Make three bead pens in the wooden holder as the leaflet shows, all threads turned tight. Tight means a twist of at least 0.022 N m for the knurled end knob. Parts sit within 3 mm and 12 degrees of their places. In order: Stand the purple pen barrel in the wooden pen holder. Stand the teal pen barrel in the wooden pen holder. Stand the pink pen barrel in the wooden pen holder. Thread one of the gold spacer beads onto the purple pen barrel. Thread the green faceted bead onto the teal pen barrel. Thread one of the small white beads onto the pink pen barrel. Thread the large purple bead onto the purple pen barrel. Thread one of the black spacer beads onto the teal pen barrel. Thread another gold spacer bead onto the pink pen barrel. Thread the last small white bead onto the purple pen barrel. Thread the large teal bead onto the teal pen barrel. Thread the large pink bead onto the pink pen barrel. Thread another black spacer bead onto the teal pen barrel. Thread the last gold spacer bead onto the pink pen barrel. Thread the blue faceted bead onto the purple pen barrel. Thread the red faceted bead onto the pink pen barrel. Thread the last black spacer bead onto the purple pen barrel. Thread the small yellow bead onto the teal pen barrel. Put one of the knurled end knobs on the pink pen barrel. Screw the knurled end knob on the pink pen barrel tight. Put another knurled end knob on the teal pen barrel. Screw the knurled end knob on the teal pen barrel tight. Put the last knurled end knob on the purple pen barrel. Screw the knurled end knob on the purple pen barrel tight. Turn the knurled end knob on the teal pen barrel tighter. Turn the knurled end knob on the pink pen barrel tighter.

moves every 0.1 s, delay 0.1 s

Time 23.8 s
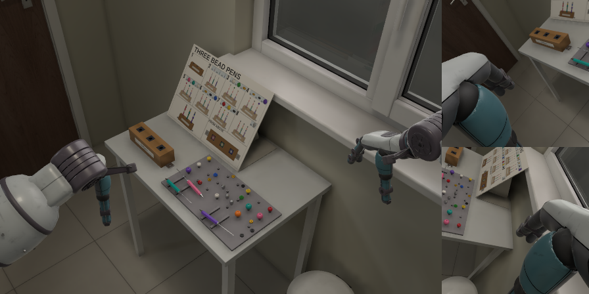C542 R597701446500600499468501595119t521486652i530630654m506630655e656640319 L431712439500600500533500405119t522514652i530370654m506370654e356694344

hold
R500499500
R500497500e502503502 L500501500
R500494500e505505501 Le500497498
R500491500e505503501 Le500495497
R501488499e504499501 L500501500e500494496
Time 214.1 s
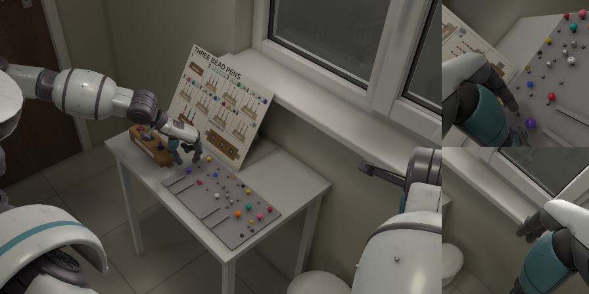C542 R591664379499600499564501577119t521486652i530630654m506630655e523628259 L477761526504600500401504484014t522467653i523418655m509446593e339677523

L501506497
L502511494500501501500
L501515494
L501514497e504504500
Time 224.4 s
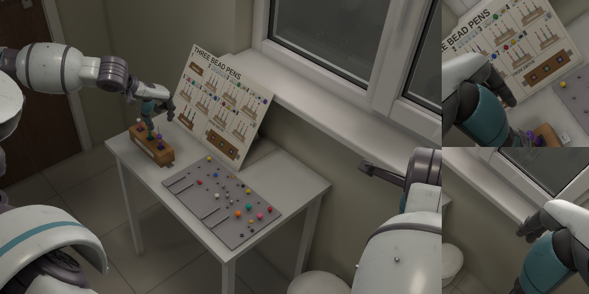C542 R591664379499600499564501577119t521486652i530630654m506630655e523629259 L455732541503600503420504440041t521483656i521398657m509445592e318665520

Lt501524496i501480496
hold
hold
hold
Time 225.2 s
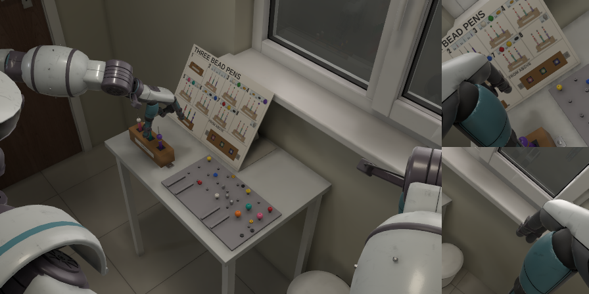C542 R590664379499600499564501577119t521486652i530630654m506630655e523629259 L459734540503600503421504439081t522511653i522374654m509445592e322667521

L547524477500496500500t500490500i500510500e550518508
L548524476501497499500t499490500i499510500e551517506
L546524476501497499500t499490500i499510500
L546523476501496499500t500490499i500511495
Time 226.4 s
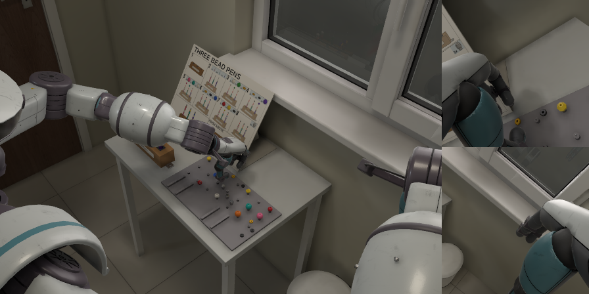C542 R591664379499600499564502577119t521486652i530630654m506630655e523629259 L514762512504600504431505428024t524474634i525415635m509445592e383690518

L514507493t500495500i500505500
Lt500495500i500502500
Lt500504499
Lt500501499i500504499m500500499
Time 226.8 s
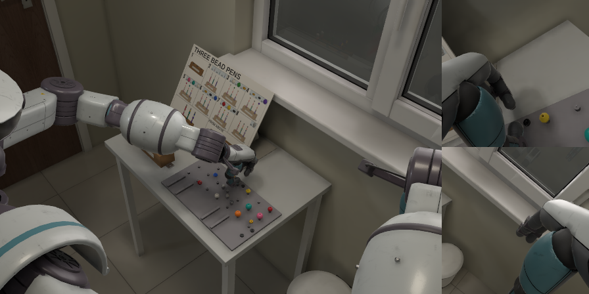C542 R591664379499600499564501577119t521486652i530630654m506630655e523628259 L522766509504600505432506427011t524465634i526422635m509445592e391692515

Lt500500499i500501500m500500501
Lt500496500
Lt500496500i500498500
L500500500t500501500i500499500
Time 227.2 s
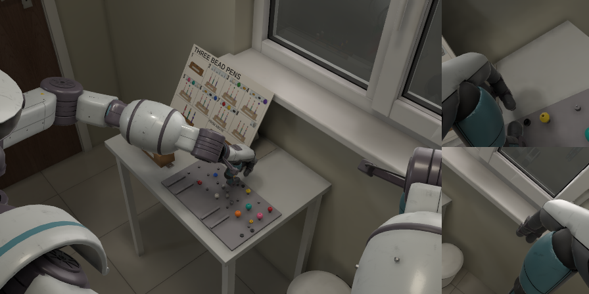C542 R591664379499600499564501577119t521486652i530630654m506630655e523628259 L522766509504600505432506427010t524465633i526423635m509445593e391693515

Lt500499499i500502499m500500499
Lt500499500i500499500m499500500
Lt500500501i500501500
Lt500498500i500502500m500500499
Lt500496499i500504499m500501496
L501501500500499500500t500499500i500499500m501500500
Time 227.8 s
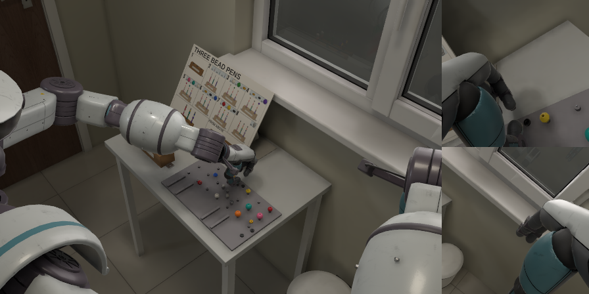C542 R591664379499600499564501577119t521486652i530630654m506630655e523628259 L522766509504600505432506427008t524463633i526424635m508445592e391693515

L502506500499499500500t500499501m500500501
L504512500t500500501
L503517501
L502517500
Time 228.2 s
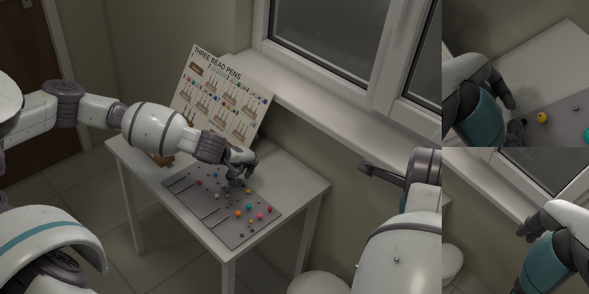C542 R591664379499600499564501577119t521486652i530630654m506630655e523628259 L523769509504600504433505426007t524461633i526423635m509446592e392694514

L501515500
L500512500
L500508500e501501499
L500504499
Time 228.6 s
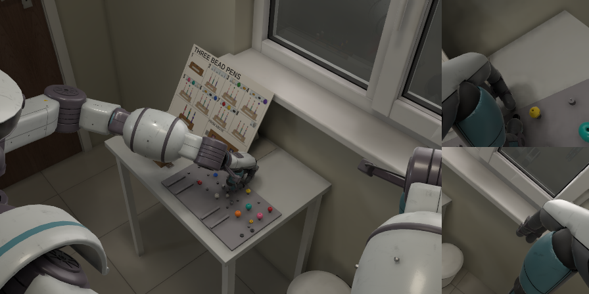C542 R591664379499600499564501577119t521486652i530630654m506630655e523628259 L523775509504600504433505426007t524461633i526423635m509446592e392697512

hold
hold
Lt500497500i500501500
Lt500494500i501505500
hold
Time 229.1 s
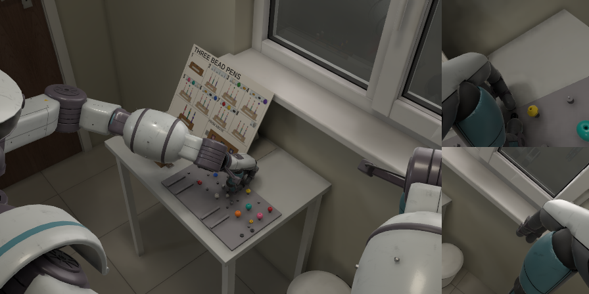C542 R591664379499600499564501577119t521486652i530630654m506630655e523628259 L523775508504600504433506426006t524461633i526423635m509446592e393697512

Li501505500
Lt500497500i500505500
hold
Lt500501500i499500500
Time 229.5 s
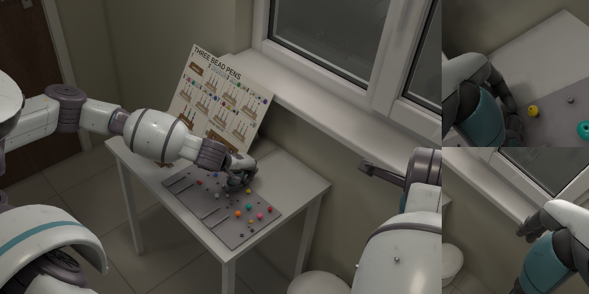C542 R591664379499600499564501577119t521486652i530630654m506630655e523628259 L523775508504600504433506426000t524455634i527429635m509446592e393697512

Lt500499498i500502498m500500499
L500501500t501497498i501503498m500501496
L500502500i501504498
Lm500500496
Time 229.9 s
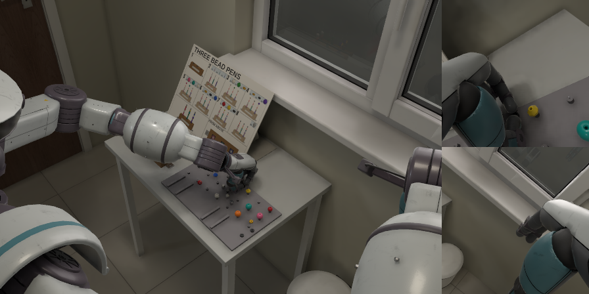C542 R591664379499600499564501577119t521486652i530630654m506630655e523628259 L523775509504600504433506426000t524456633i527429635m509446591e393697512

L500502500m500500496
Lm500500496
Lm500500496
hold
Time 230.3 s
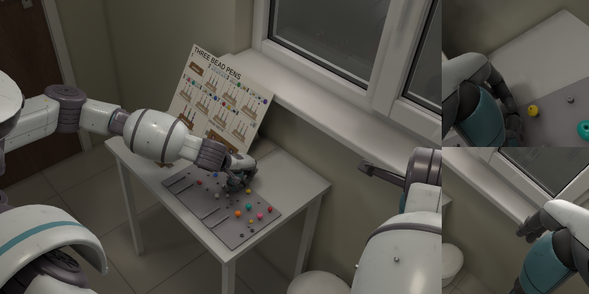C542 R591664379499600499564501577119t521486652i530630654m506630655e523628259 L523776509504600504433506426000t525456633i527429635m509446586e393697512

Lm500500496
hold
L500500500
L500497500m500498498
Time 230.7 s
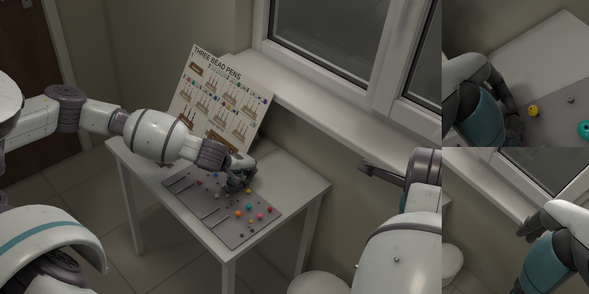C542 R591664379499600499564501577119t521486652i530630654m506630655e523628259 L523776509504600504433506426000t525456633i527429635m509446581e393697512

L500493500
L500488500
L498484501
L490478507500501500500
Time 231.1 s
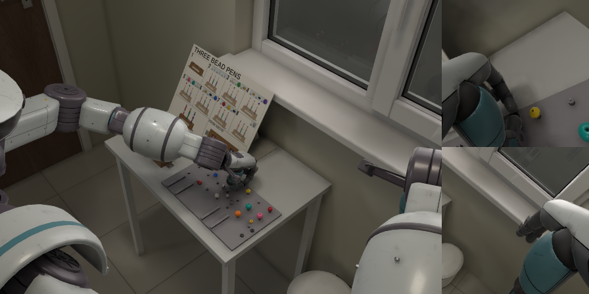C542 R591664379499600499564501577119t521486652i530630654m506630655e523628259 L523773508504600504433506426000t525456633i527430635m509444579e392696513

L480474513500502500500e477482514
L468474520500504500500e464479517
L460477524499505501500e455480517
L455478527499505501500e449481515
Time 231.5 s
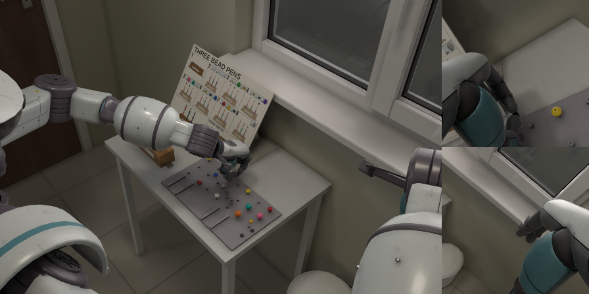C542 R591664379499600499564501577119t521486652i530630654m506630655e523628259 L516764513504600504431506428000t525456633i527430635m509444579e384690517

L455479527499505500500e448480513
L456479526499506500500e448480510
L456479526500506501500e449480508
L456478526500505501500e450479505
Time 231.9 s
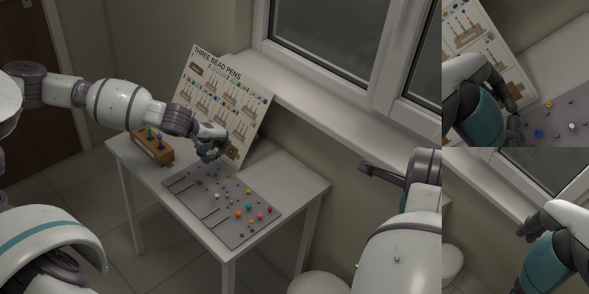C542 R591664379499600499564501577119t521486652i530630654m506630655e523628259 L498755524505600504426506433000t525456633i527430635m509444579e363683523

L455479527499505500500e450480502
L456478528499505500500e451479500
L455480527499506500500e453479498
L457479526499506500500
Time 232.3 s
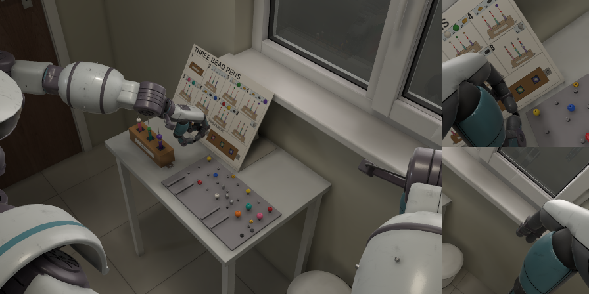C542 R591664379499600499564501577119t521486652i530630654m506630655e523628259 L480746534505600504421506439000t525456633i527430635m509444579e343675524

L456478527499505500500
L456479527500505501500
L455480527500505501500
L455486526499506500500e460485488
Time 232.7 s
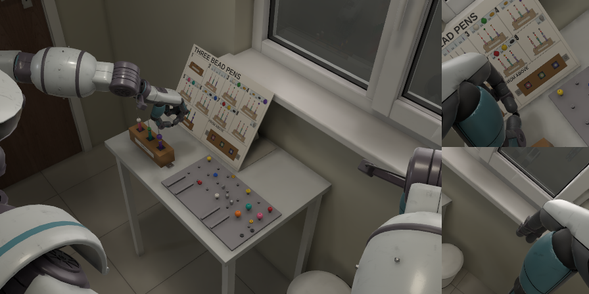C542 R591664379499600499564501577119t521486652i530630654m506630655e523628259 L464738544505600503417506445000t525456633i527430635m509444579e324667522

L456492526499505500500e464486488
L464498522500504500500
L473503516500503500500
L486503509
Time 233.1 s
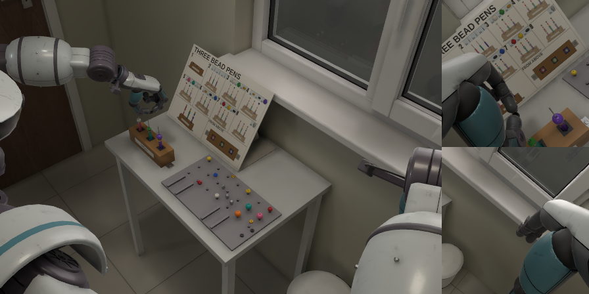C542 R590664379499600499564501577119t521486652i530630654m506630655e523628259 L445733555505600503413506452000t525456633i527430635m509444579e309662517

hold
hold
hold
hold
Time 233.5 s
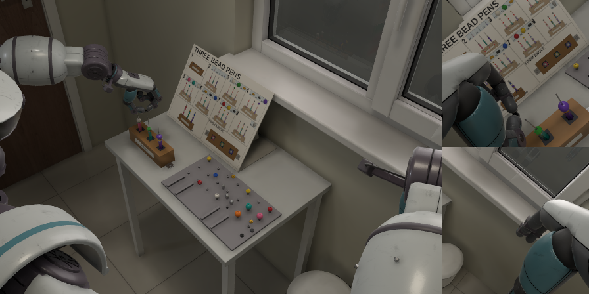C542 R591664379499600499564501577119t521486652i530630654m506630655e523628259 L441734557505600503412506453000t525456633i527430635m509444579e306662516

L500502499
L501504499
L502506498
L502506498
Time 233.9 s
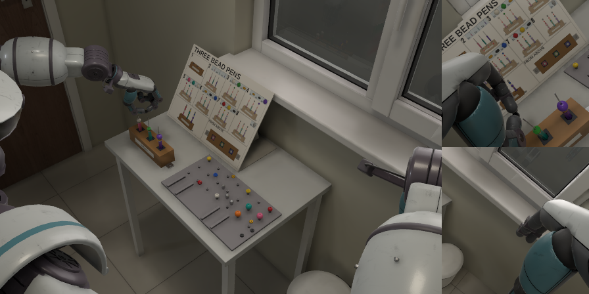C542 R591664379499600499564501577119t521486652i530630654m506630655e523628259 L441735557505600503412506453000t525456633i527430635m509444579e306663516

L502506498
L501505499500501500500
L500504500t500495498i500503499
L500504500
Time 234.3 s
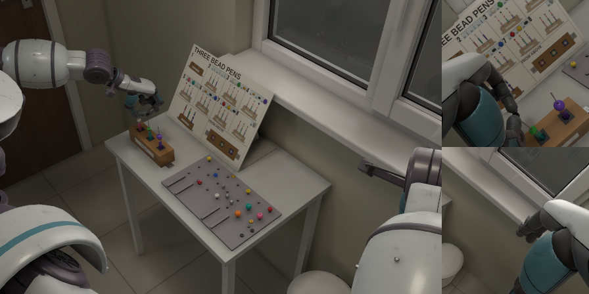C542 R591664379499600499564501577119t521486652i530630654m506630655e523628259 L442737556505600503412506454000t525456633i527430635m509444579e307664516

L500504500
L500503500
L500503500
L500503500
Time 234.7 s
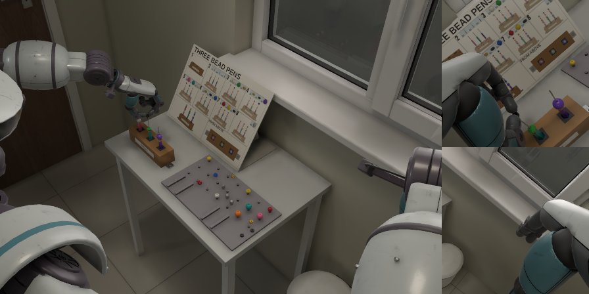C542 R591664379499600499564501577119t521486652i530630654m506630655e523628259 L442739556505600503412506454000t524455633i527429636m509444579e307664516

L500503500
L500502500
L500503500
L500504500
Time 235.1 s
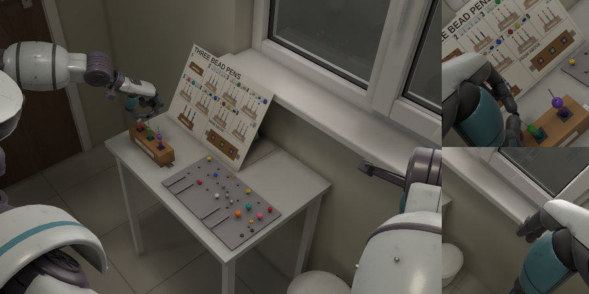C542 R591664379499600499564501577119t521486652i530630654m506630655e523628259 L442740556505600503412506454000t524455633i527429636m509444579e307665516

hold
hold
hold
L500505500
L500512500
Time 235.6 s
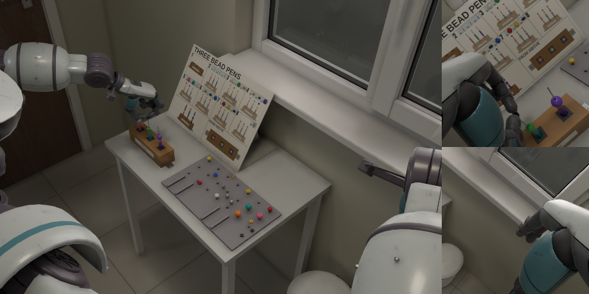C542 R591664379499600499564501577119t521486652i530630654m506630655e523628259 L442741556505600503412506454000t524455633i527429636m509444579e308665516

L500517501
L500517501
L500517500500499500500
L500514500t500497499e503502501
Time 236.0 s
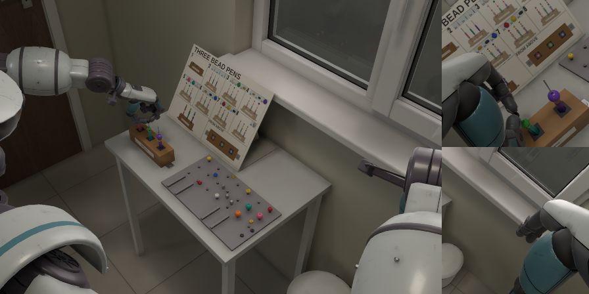C542 R591664379499600499564501577119t521486652i530630654m506630655e523628259 L442746557505600503412505454000t524455633i527429636m509444579e308667516

L500508500t500499500i500501500
Lt500501500i500499500
hold
Lt500502500i500498500
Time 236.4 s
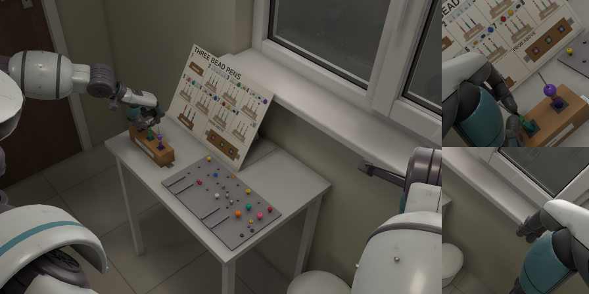C542 R591664379499600499564501577119t521486652i530630654m506630655e523628259 L442750557505600503412505453000t524456634i527429636m509444579e309668517

Lt500504500i499496500m500501505
Lt500504500i499495500m500502509
Lm500502509
Lm500500507
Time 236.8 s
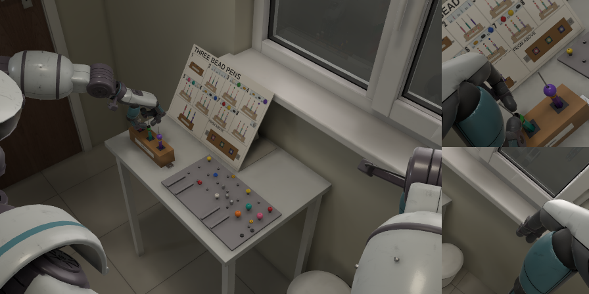C542 R591664379499600499564501577119t521486652i530630654m506630655e523628259 L442750557505600503412506453003t524459633i526425636m509445584e309668517

Lm500499505
Lm500500503
Lm500500502
hold
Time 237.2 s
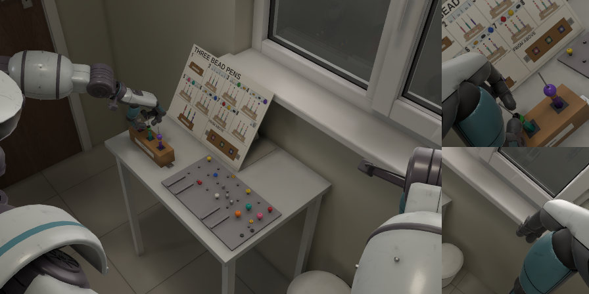C542 R591664379499600499564501577119t521486652i530630654m506630655e523628259 L442750557505600503412506453006t524460633i526423636m509446592e309668517

hold
L500489500
L500476500t500501500i500499500
L503463499500502500500
L507462495500504500500
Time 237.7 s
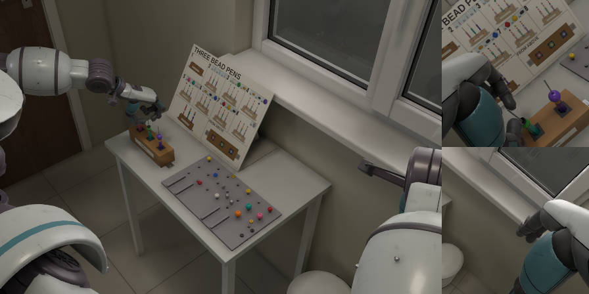C542 R591664379499600499564501577119t521486652i530630654m506630655e523628259 L442744557505600503412506453006t524461633i526423636m509446592e308666516

L520473490500510500500
L531491485500515500500e524497510
L538502483499519500500e531501512
L539503482500519500500e534502512
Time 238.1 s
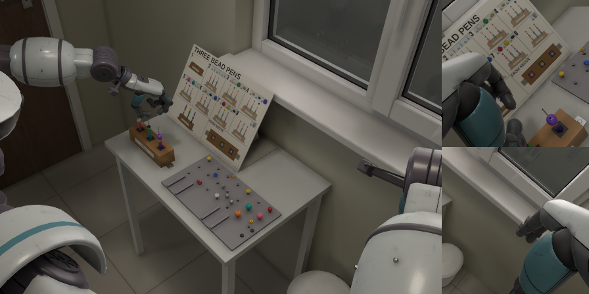C542 R590664379499600499564501577119t521486652i530630654m506630655e523628259 L451735552505600502406506468007t524461633i526422636m509446592e312664518

L538503482500519500500
L538501481500519500500
L538501481499519500500
L538504481499519500500
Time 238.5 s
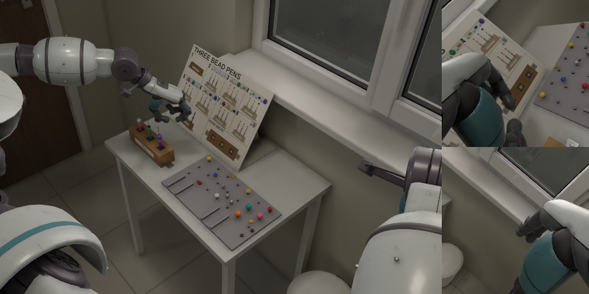C542 R591664379499600499564501577119t521486652i530630654m506630655e523629259 L467736544506600501400506494007t524461633i526422636m509446592e326665523

L537507483500519500500e540509506
L536509483500519500500e541510504
L535512483500519500500e542513502
L534517484500519500500e543517500
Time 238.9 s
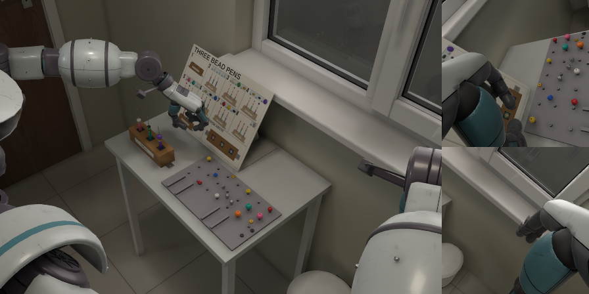C542 R591664379499600499564502577119t521486652i530630654m506630655e523628259 L480739538505600499402505518007t524461633i526422636m509446592e343670525

L532521485500519500500e543519498
L531523485500519500500e544520496
L531525485500519500500e545521493
L531526486500519500500e548520491
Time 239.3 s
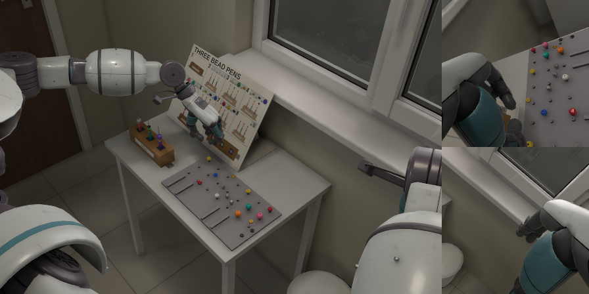C542 R591664379499600499564502577119t521486652i530630654m506630655e523628259 L495748531504600497412505547007t524461633i526422636m509446592e361677524

L531526486500519500500e549519488
L530527485500518500500e550518486
L530526485500518500500e553514484
L529525486500518500500
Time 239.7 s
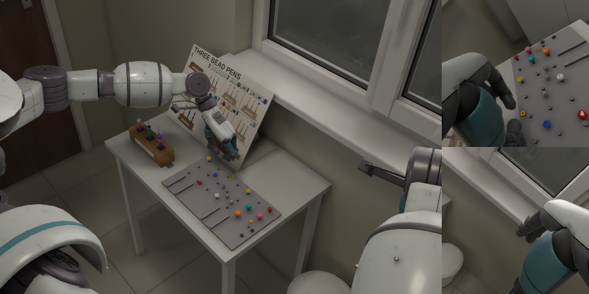C542 R591664379499600499564502577119t521486652i530630654m506630655e523628259 L507759525504600495427506569007t524461633i526422636m509446592e381685520

L525520489501515500500
L518514492501511500500
L508507496
L502503498
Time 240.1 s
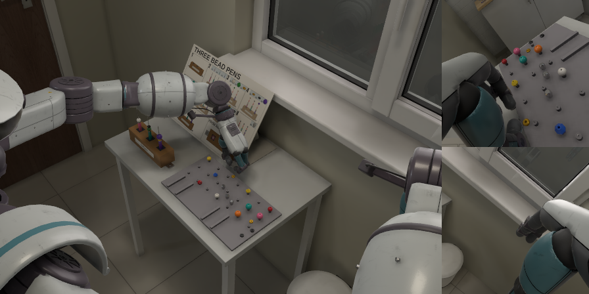C542 R591664379499600499564502577119t521486652i530630654m506630655e523628259 L516766520503600494442507581007t524461633i526422636m509446592e400690512

hold
L500500500
L500501500
L501506498
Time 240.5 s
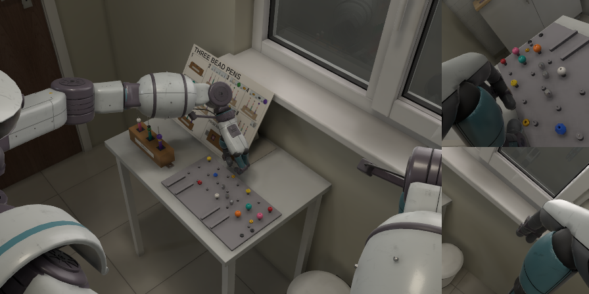C542 R590664379499600499564501577119t521486652i530630654m506630655e523628259 L516767520503600495442506581007t524461633i526422636m509446592e401690512

L500512497
L500516497
L500516499
L500515500
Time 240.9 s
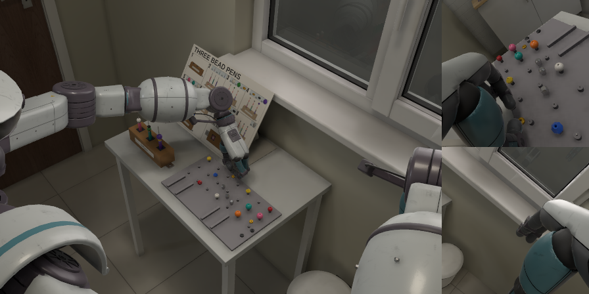C542 R591664379499600499564501577119t521486652i530630654m506630655e523628259 L516771519503600495442506581007t524461633i526422636m509446592e402692511

L500513500
L500508500
hold
hold
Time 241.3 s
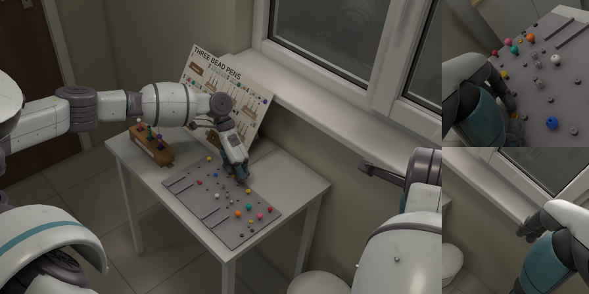C542 R591664379499600499564501577119t521486652i530630654m506630655e523628259 L516776519503600495442506581007t524461633i526422636m509446592e403695509

hold
Lt500496500i500504500
Lt500495500i501506500
Lt500495500
Lt500497500i501506500
Lt500497500i500506500
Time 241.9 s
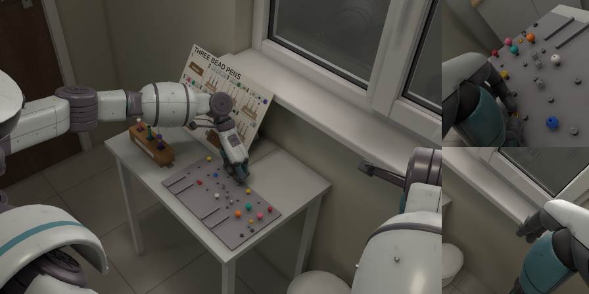C542 R591664379499600499564501577119t521486652i530630654m506630655e523628259 L516776519503600495442506581000t524457633i527427636m509446592e403695509

Li500506500
Lt500500499i500502499
Lt501498498i501503497m500500498
L500502501t501497497m500501496
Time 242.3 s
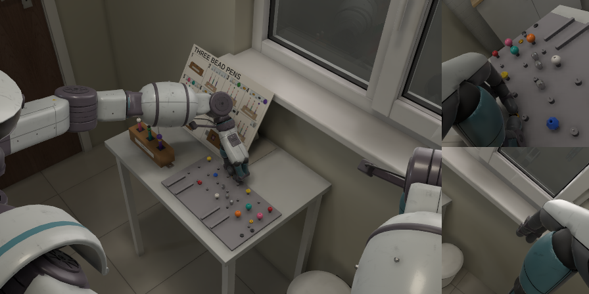C542 R591664379499600499564501577119t521486652i530630654m506630655e523628259 L516775519503600495442506581000t524457634i527431637m509446592e403695509

Lt501495498i501505498
L500501500m500500496
Lm500500496
Lm500500496
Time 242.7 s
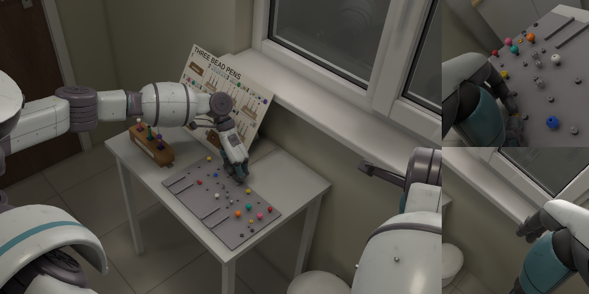C542 R591664379499600499564501577119t521486652i530630654m506630655e523628259 L516776519503600495442506581000t524457633i527431636m509447588e403695509

hold
Lm500500496
hold
hold
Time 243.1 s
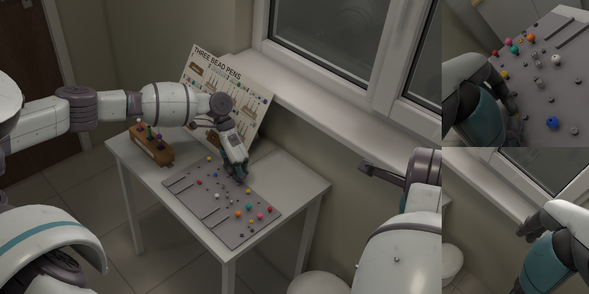C542 R591664379499600499564501577119t521486652i530630654m506630655e523628259 L516776519503600495442506581000t524457634i527431636m509446584e403695509

L500497500m500499498
L500493500
L500487500
L498484501
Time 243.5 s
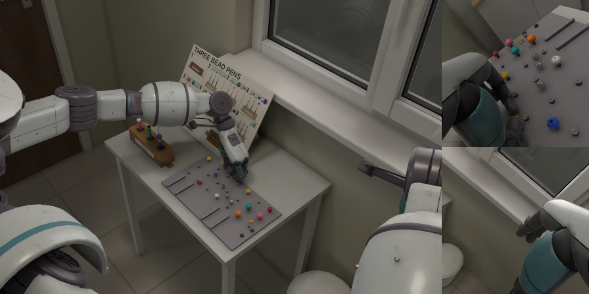C542 R591664379499600499564501577119t521486652i530630654m506630655e523628259 L516774519503600495442506581000t524457634i527431636m509445581e402695509

L488478506500498500500
L477475513500495500500
L465475521499491500500e454486521
L458478525499489500500e447486520
